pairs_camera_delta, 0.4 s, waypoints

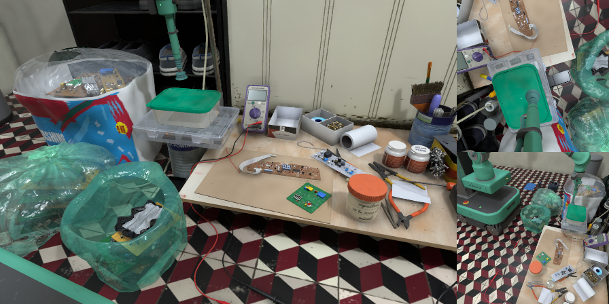R -125 -199 803, 11 81 58, -41 56 -71, 40. Camera 621, -5 -83 -55

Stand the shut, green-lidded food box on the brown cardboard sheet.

position x=-8 y=+15 z=+66 rotation rx=-0.5 ry=-1.6 rz=+2.2
